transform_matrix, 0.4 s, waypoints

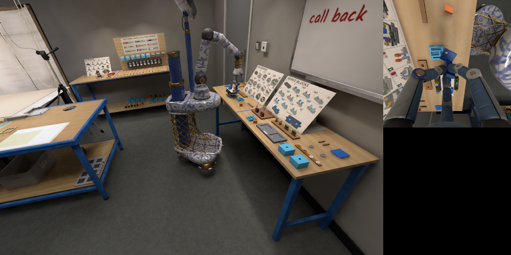R 379 143 889, 1 -1 -100, -98 18 -1, 4, tips 0 -9 146, 9 4 146, -10 5 146. Base. Camera 321 -1417 1392, -23 82 -53, 97 21 -9
matrix: -0.180 -0.984 0.010 0.379 -0.984 0.180 -0.009 0.143 0.007 -0.012 -1.000 0.889; gripper: 0.004; thumb: 0.000 -0.009 0.146; index: 0.009 0.004 0.146; middle: -0.010 0.005 0.146
base: 0.000 0.000 0.000

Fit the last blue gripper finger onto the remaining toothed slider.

matrix: 0.298 -0.955 0.000 0.344 -0.955 -0.298 0.000 0.250 0.000 0.000 -1.000 0.897; gripper: 0.000; thumb: 0.000 0.000 0.141; index: -0.006 -0.001 0.138; middle: 0.005 0.000 0.138
